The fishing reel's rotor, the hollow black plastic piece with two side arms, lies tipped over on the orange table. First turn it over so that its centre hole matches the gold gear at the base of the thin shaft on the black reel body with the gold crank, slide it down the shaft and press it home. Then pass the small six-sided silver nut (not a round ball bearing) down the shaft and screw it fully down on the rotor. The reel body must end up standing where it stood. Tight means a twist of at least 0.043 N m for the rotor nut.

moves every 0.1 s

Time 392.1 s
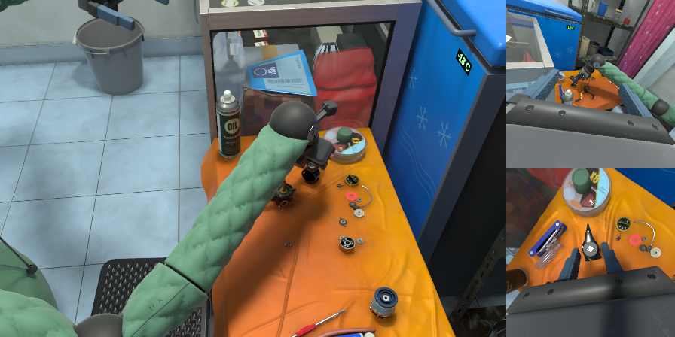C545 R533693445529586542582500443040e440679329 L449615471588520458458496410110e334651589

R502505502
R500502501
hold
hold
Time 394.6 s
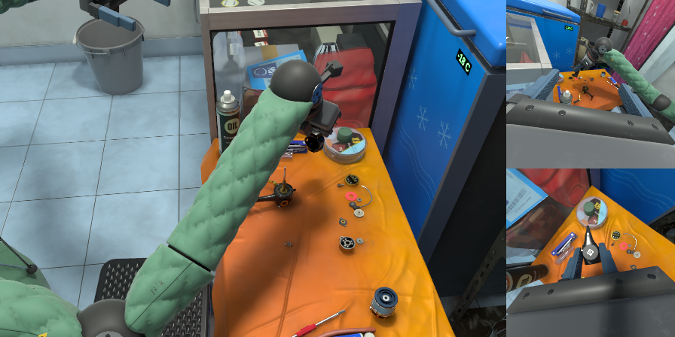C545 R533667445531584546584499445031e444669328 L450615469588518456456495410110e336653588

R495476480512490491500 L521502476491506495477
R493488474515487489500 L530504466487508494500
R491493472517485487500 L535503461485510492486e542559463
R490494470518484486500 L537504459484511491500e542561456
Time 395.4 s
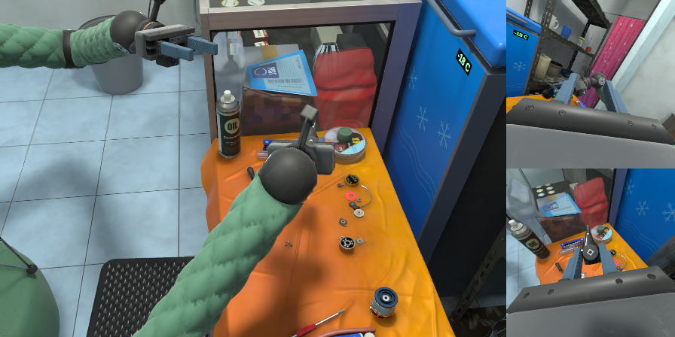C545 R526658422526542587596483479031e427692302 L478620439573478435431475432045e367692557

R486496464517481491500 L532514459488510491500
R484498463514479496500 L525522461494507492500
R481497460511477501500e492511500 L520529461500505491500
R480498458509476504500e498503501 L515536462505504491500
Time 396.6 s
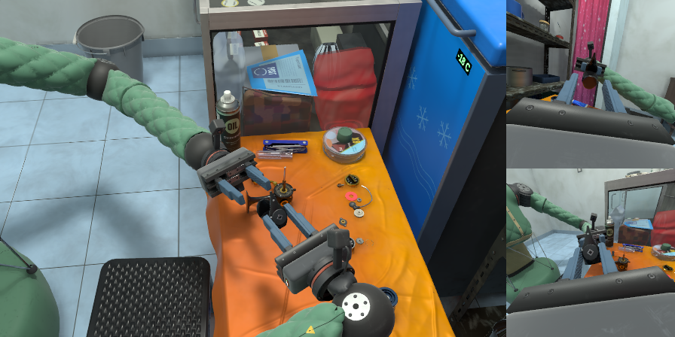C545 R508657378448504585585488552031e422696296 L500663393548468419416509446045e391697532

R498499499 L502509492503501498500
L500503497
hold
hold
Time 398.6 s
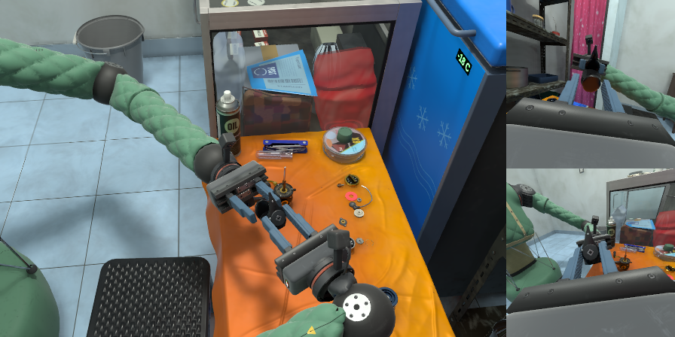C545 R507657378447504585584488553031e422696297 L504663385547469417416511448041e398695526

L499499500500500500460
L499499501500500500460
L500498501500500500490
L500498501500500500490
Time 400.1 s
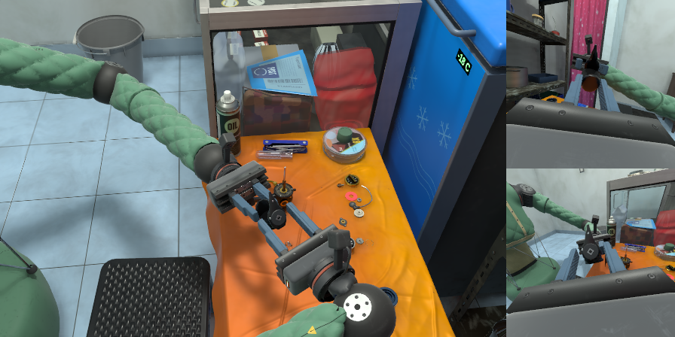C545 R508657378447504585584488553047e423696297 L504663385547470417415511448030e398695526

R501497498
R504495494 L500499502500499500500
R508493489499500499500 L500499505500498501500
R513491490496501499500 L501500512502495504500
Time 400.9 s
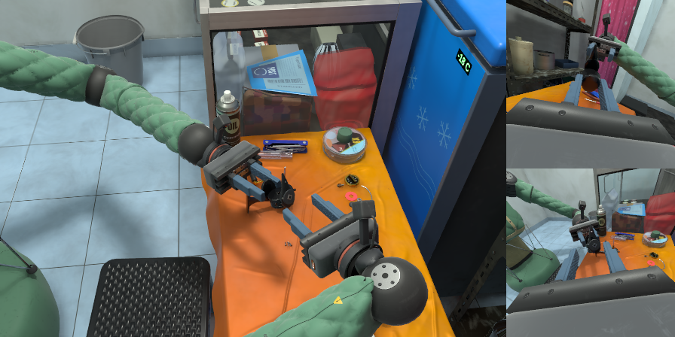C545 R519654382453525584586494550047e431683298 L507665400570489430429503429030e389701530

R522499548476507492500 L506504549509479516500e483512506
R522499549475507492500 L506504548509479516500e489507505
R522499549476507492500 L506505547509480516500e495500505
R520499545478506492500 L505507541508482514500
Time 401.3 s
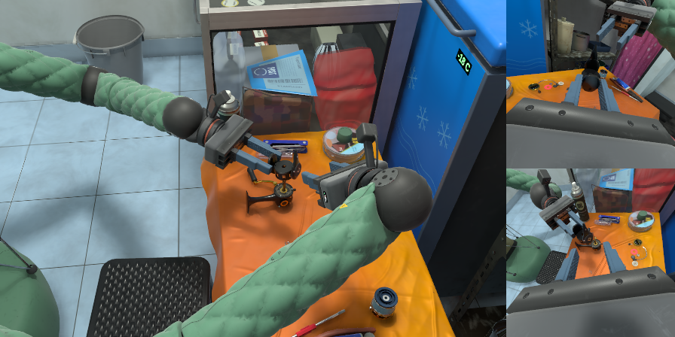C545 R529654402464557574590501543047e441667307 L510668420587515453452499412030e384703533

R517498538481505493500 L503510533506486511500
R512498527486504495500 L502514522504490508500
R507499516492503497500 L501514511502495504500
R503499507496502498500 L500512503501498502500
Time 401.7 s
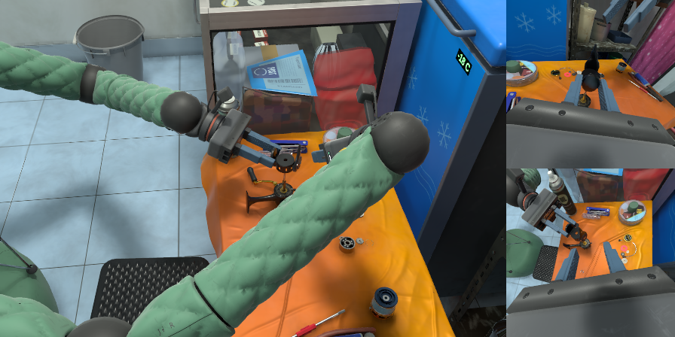C545 R534654412471571564592503539047e447656316 L511674428590525464463499407030e383703535

L499507500
L499503499
hold
hold
R499499500
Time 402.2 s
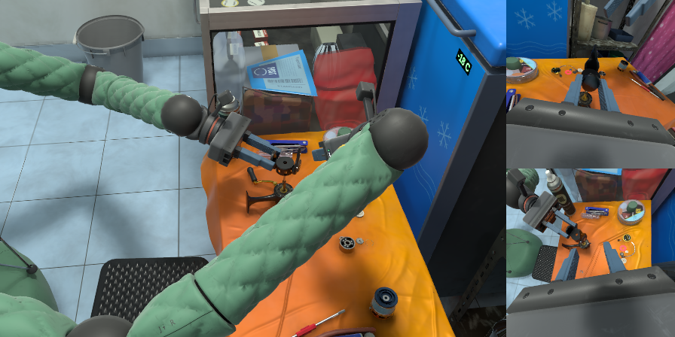C545 R534654413472572563592503538047e447656316 L511676429590526465464499407030e382704535

L499498499
hold
R499498499
R499498498
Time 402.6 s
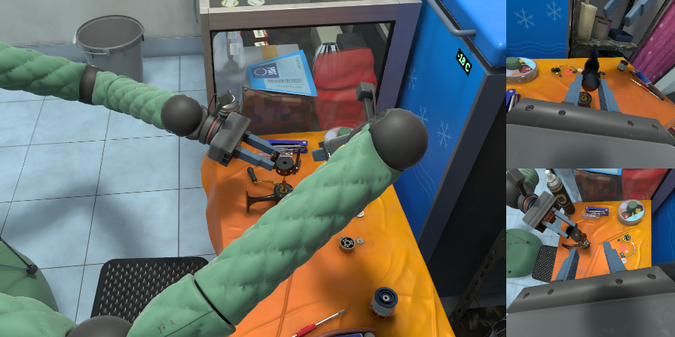C545 R534654413472572563592503538047e447656316 L511676428590526465463499407030e382704535

L500499499
hold
L499498499
hold
R499498499
L499499499
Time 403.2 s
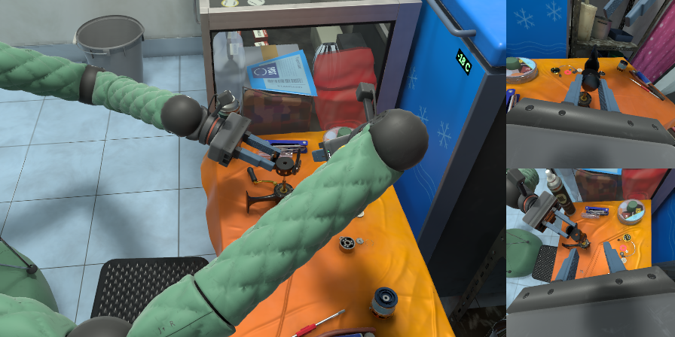C545 R534654412472572563592503538047e447656316 L511676428590526465464499407030e382704535

L500500499
L500503499501499499500
L499506500e497508494
L499510500e495509495
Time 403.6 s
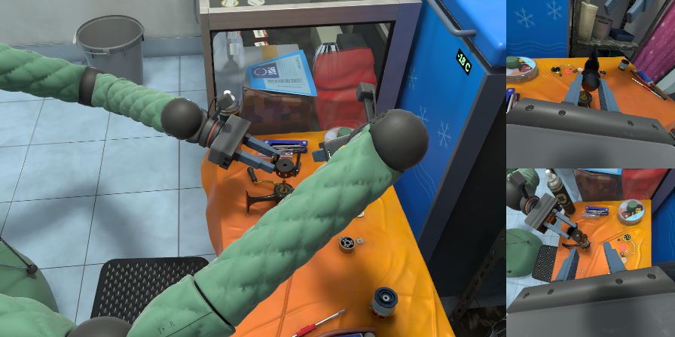C545 R534654412472572563592502538047e447656316 L511678428590526466464500407030e381705534

L500511500e495508496
L500513500
L499514500
L499513499
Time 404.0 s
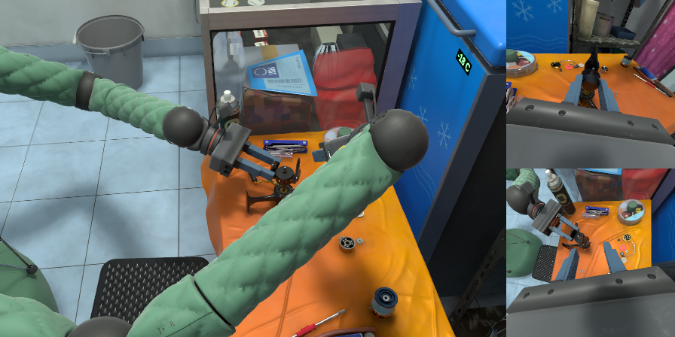C545 R534654412472572563592502538047e447656316 L511684428590526466464500407030e379708533

L499510499
L499507500
L499504500
hold
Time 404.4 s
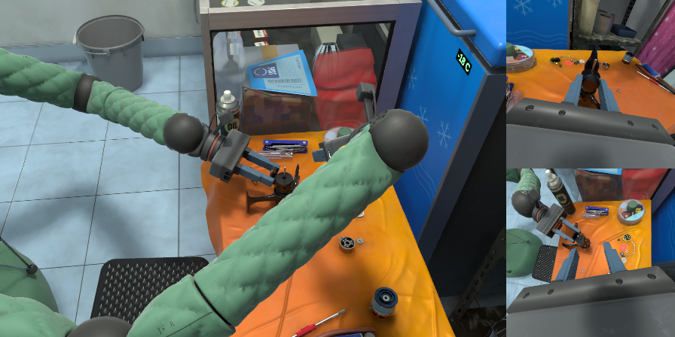C545 R534654412472572563592502538047e447656316 L511688428590525466464500407030e377710533

hold
hold
L500499500
L500500500
L500501500
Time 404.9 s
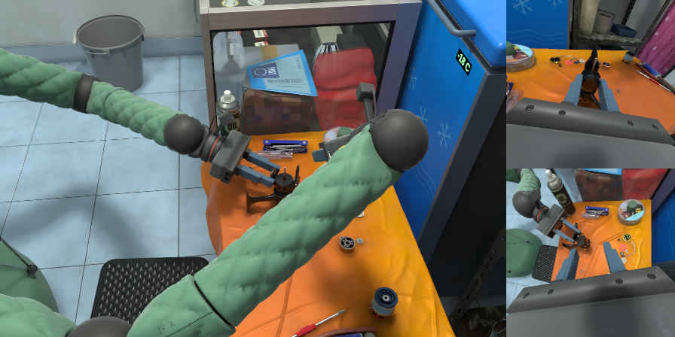C545 R534654412472572563592503538047e447656316 L511688428590525466464500407030e377710533

L499501500
L499500499
L499500499
L500500500
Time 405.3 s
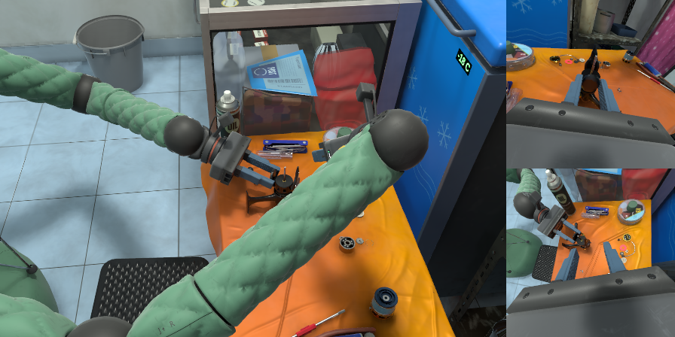C545 R534654412472572563592503538047e447656316 L511689428590525466464500407030e377710533

L500501500
L499502500
L499503499
hold
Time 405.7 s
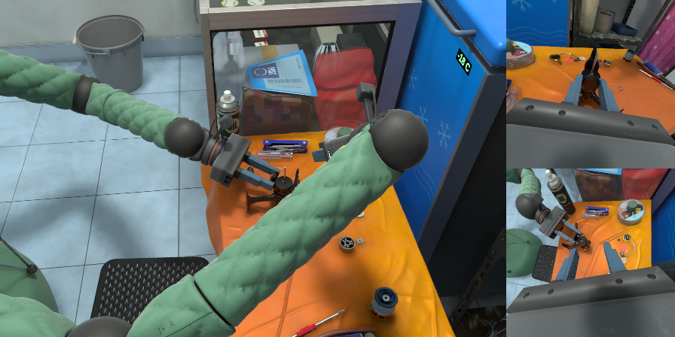C545 R534654412472572563592503538047e447656316 L511691428590526466464500407030e376711533

L499500500
L499499500
hold
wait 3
L499499500
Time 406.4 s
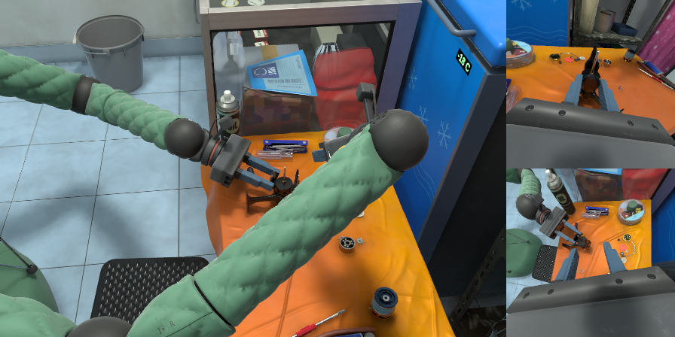C545 R534654412472572563592503538047e447656316 L511691428590526466464500407030e376711533

L499500500
hold
L500500499
hold
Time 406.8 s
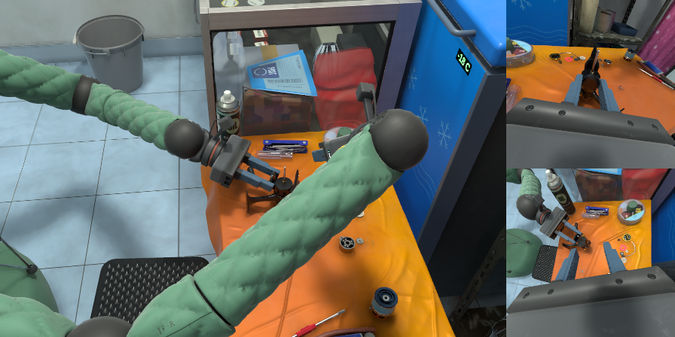C545 R534654412472572563592502538047e447656316 L511691428590525466464500407030e376711533

hold
hold
L500501500
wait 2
R500501499498500499500
R501504498496499498488 L500500500
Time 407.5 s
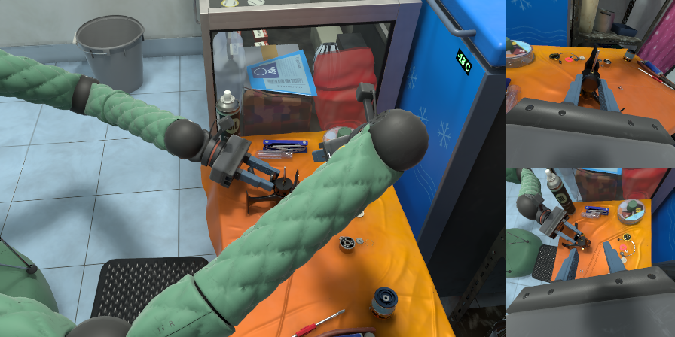C545 R534655412472573563592502538047e447656316 L511691428590525465464500407030e376711533

R503510496492497495500
R506517494487495492473
R509523491482494489500
R510526489479493487500 L499499500
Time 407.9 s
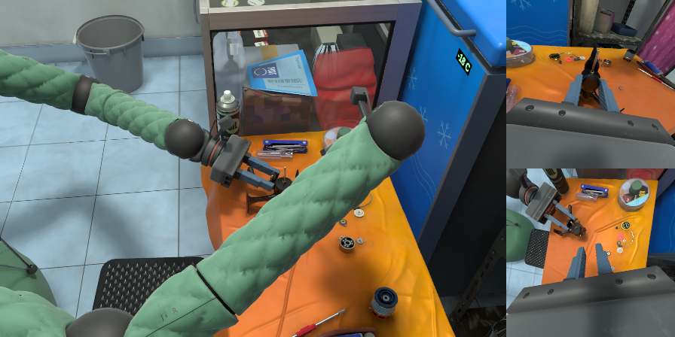C545 R536662410477585547590500544020e448651317 L511691428590525465464500407030e376711533

R511528488478492487500
R512529488478492487500
R512529488479493487500 L500500499
R510529489481494488497e502500512
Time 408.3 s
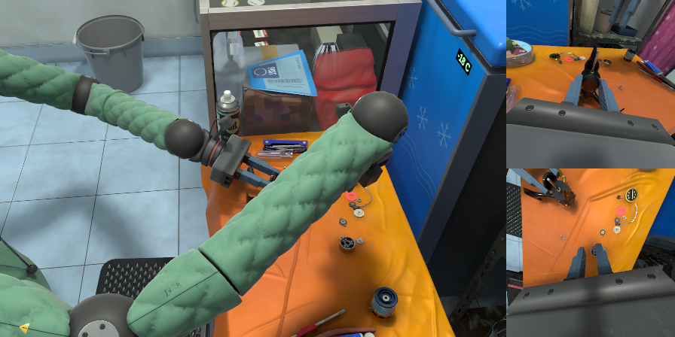C545 R542675405491598516584500554020e450645319 L511691428590525465464500407030e376711533

R508531492486495491500
R504534495491497494500
R502534496495499497500
R500534498 L499499499
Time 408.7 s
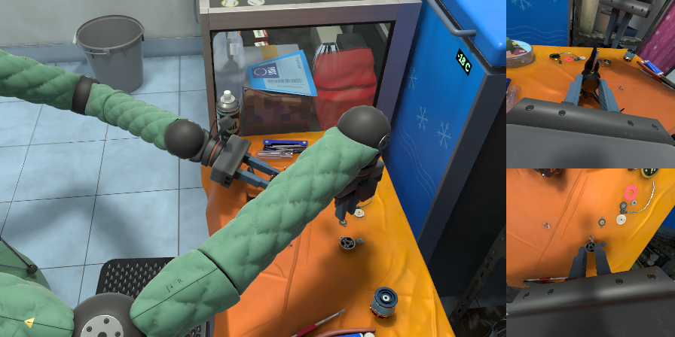C545 R544690403500600500581500558017e449649320 L511691428590525466464500407030e376711533

R500530500
R499525499500500499500
R499515499
R499507499
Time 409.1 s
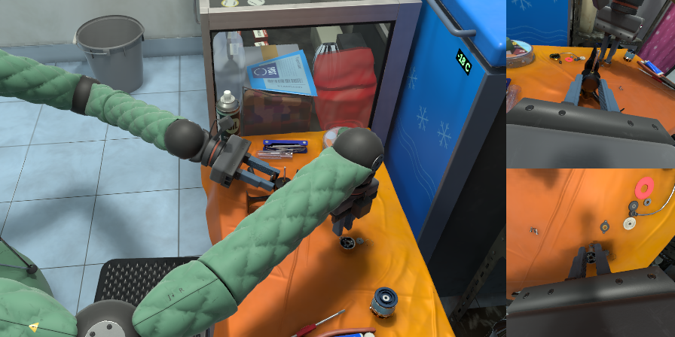C545 R544701402500600499581500558017e448653320 L511691428590525466464500407030e376711533

R499502500
R499500500
hold
hold
R499499500
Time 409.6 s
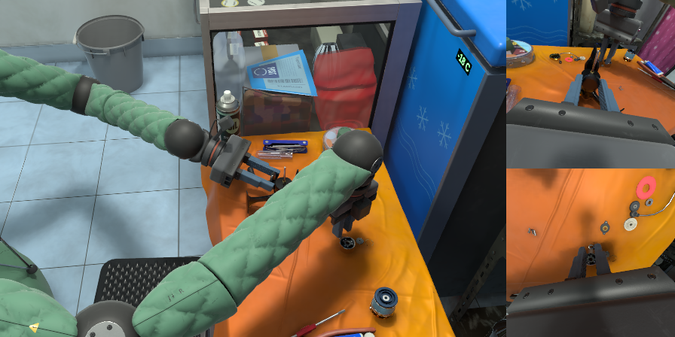C545 R544702403500600499581500558017e448654321 L511691428590525466464500407030e376711533

R499502500501500500500
R500504500
R500504499
R499503500
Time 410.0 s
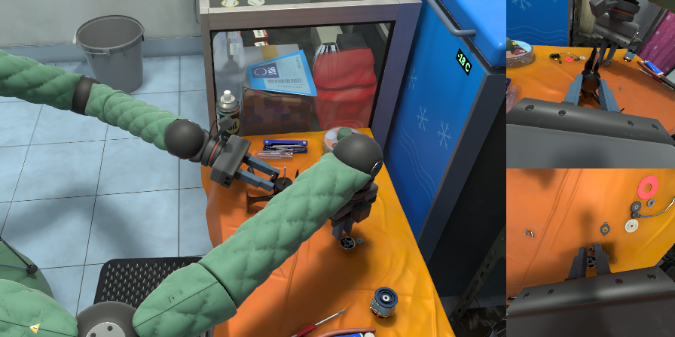C545 R544704403500600500581500558017e448655321 L511691428590525466464500407030e376711533

R499503500
R499503500
R499503499
R499503499
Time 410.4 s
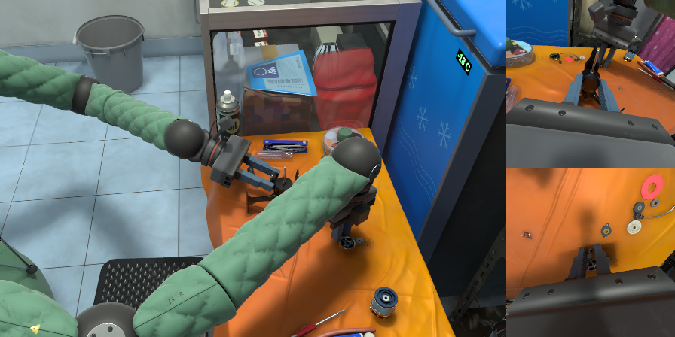C545 R544706403500600500581500558017e448655321 L511691428590525466464500407030e376711533

R500503500
R500503500
hold
R499500499
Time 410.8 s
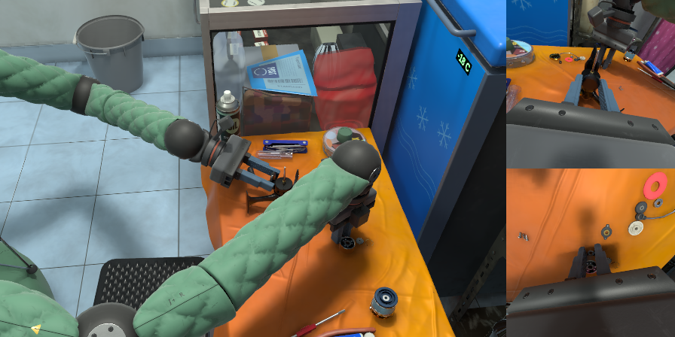C545 R544707403500600500581500558016e448656321 L511691428590525466464500407030e376711533

R499500500
hold
R499498499
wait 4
L500500500
R499499500
hold
hold
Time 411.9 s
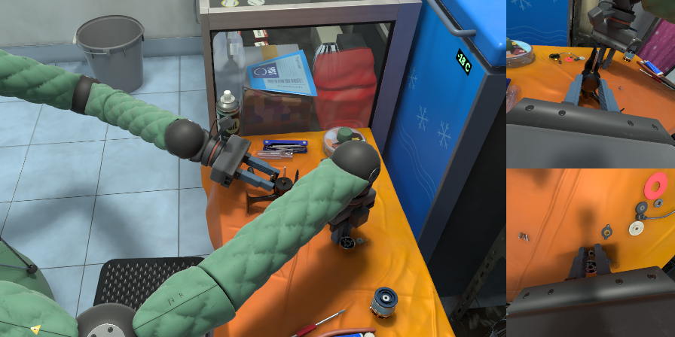C545 R544707403500600500581500558017e448656321 L511691428590525465464500407030e376711533

hold
R500498500500500500494 L499499499
hold
R499498499500500500494
R499498499500500500497
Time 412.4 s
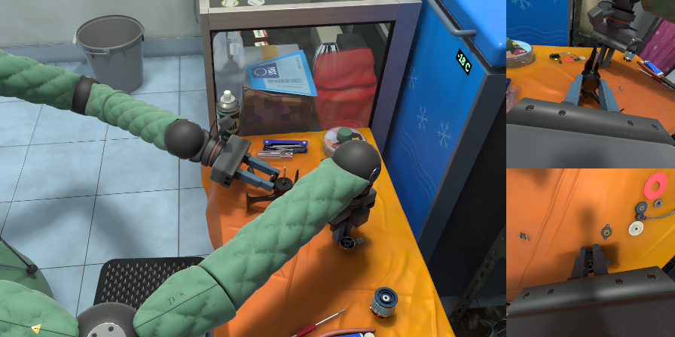C545 R544707403500600500581500558011e448656321 L511691428590525466464500407030e376711533

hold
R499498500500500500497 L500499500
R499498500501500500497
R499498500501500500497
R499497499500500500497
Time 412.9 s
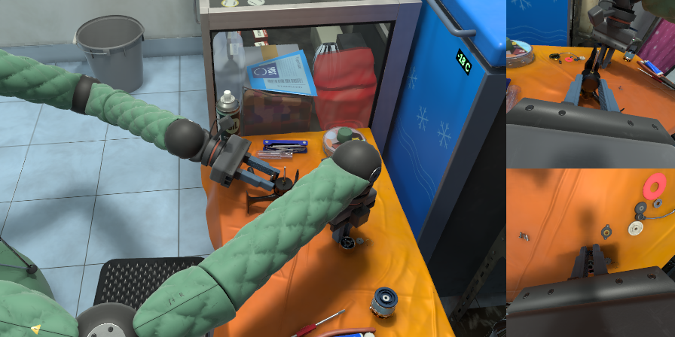C545 R544707403500600501581500558010e448656321 L511691428590525465464500407030e376711533

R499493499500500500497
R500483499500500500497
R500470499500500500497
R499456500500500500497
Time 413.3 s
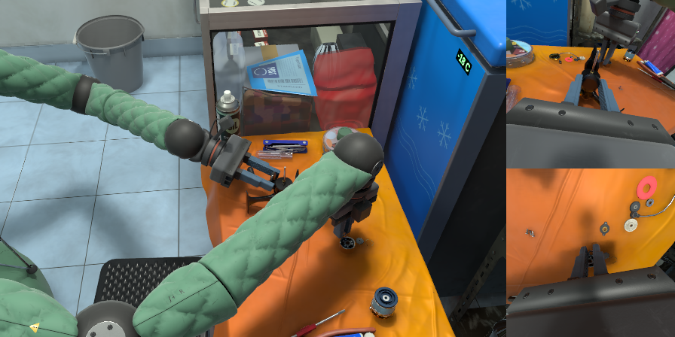C545 R545701403500600500581500558011e448653320 L511691428590525465464500407030e376711533

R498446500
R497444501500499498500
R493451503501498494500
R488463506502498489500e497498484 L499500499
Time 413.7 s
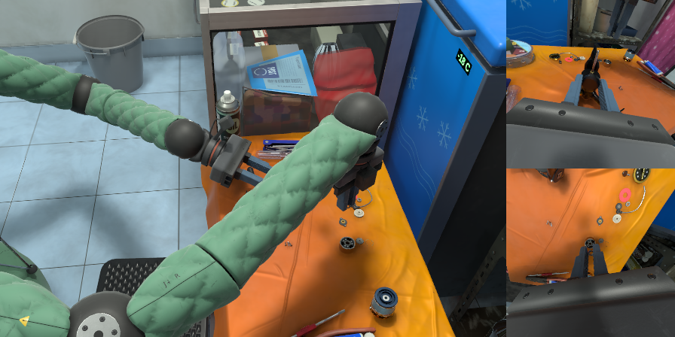C545 R543679404504600501580496559011e450643317 L511691428590525465464500407030e376711533

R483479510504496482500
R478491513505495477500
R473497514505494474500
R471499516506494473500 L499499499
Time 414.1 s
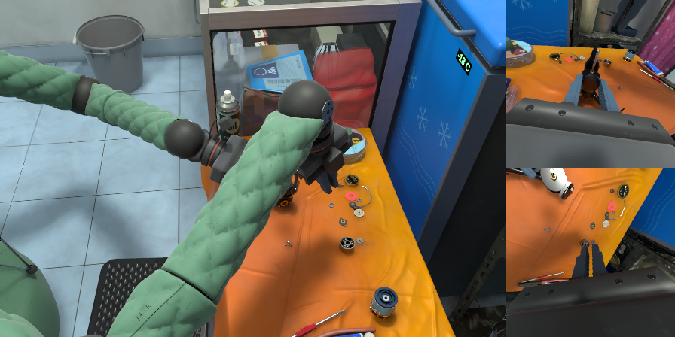C545 R535674409534594508571469563005e446648303 L511691428590525466464500407030e376711533

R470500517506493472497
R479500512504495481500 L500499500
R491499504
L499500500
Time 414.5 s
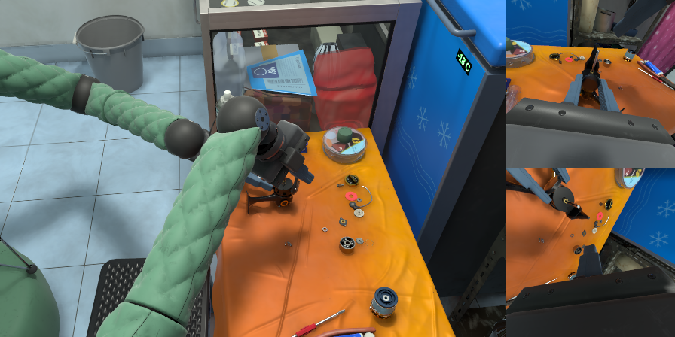C545 R526674414558580516555448565000e442653293 L511691428590525465464500407030e376711533

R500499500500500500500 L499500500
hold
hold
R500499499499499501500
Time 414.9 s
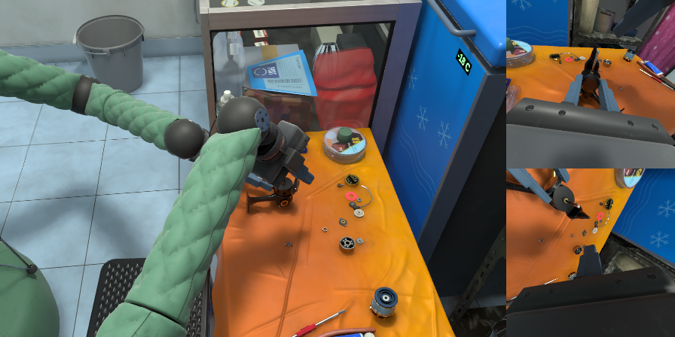C545 R526674414558580515555448565000e442653293 L511691428590525466464500407030e376711533

R500499499498497502507 L499499499
R502500499497492504500
R504502498495488506510
R506503497492484508500
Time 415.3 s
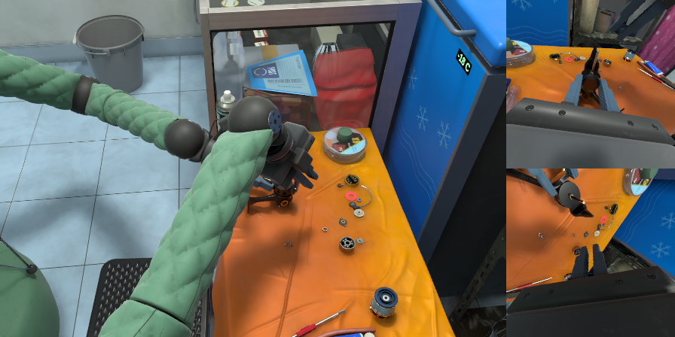C545 R528675413550585517549456575010e442651294 L511691428590525466464500407030e376711533

R507503496490481510506
R508503496490478511500 L499499500
R508504495490478512500
R508504495489478512500
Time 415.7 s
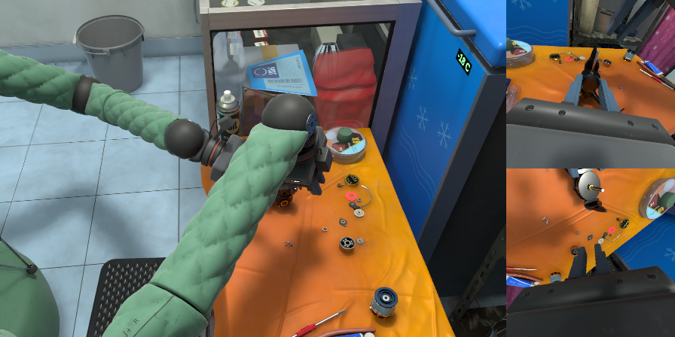C545 R532678411527595515524478594016e446643300 L511691428590525466464500407030e376711533

R507502495489478512500
R507503494489478511500
R508503494490478511500
R507507494491481510500
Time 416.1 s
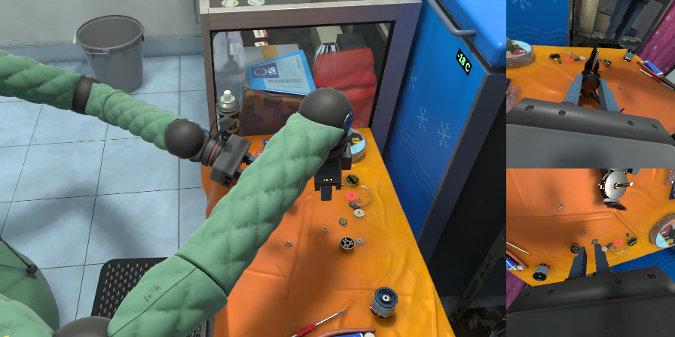C545 R535680409509599508499492600016e449639307 L511691428590525465464500407030e376711533

R506510495492483509500
R504518496493488506500
R502524498496493504500
R501529498498497502500
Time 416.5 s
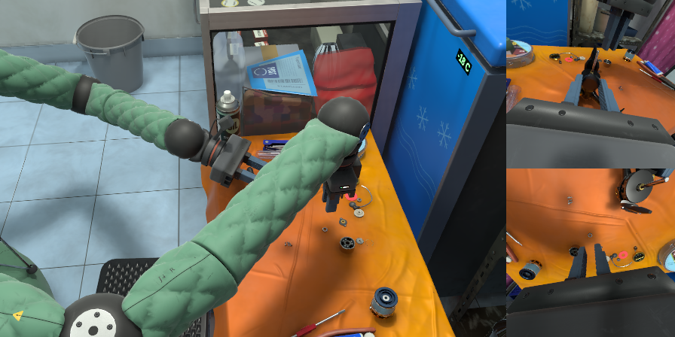C545 R537688408500600501484499599016e450639315 L511691428590525465464500407030e376711533

R500531499
R499528500 L500499499
R499522499500500499500
R499515499
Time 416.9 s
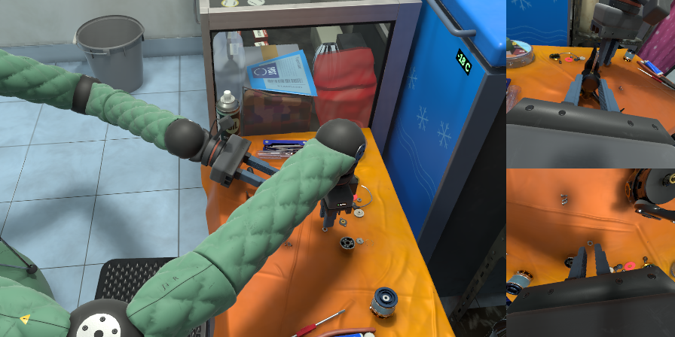C545 R537700408500600500483500599016e450644316 L511691428590525465464500407030e376711533

R500507499
hold
L499499500
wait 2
R499499500
